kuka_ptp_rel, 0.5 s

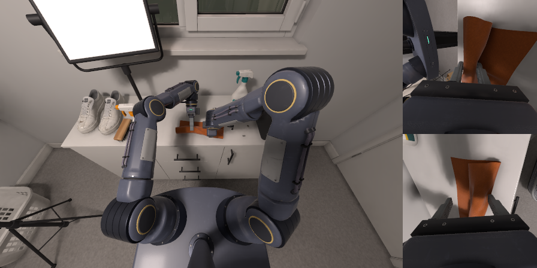R joints -31 41 -9 112 -71 24 -4, 500 -51 46, 47 0 -88, -88 0 -47, 85. L joints -7 77 17 41 -19 110 -62, 505 53 39, -67 -1 -74, 74 0 -67, 31. Torso joints 462. Base. Head 0 56. Camera 45 0 663, 56 0 -83, 0 -100 0

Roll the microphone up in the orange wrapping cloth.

R: PTP_REL {A1 2.29, A2 1.35, A3 2.09, A4 -0.45, A5 3.12, A6 0.67, A7 -3.30}
R: GRIP(45.2)
L: PTP_REL {A1 0.04, A2 0.60, A3 -0.09, A4 -0.59, A5 -0.14, A6 -0.04, A7 -0.24}
L: GRIP(26.2)
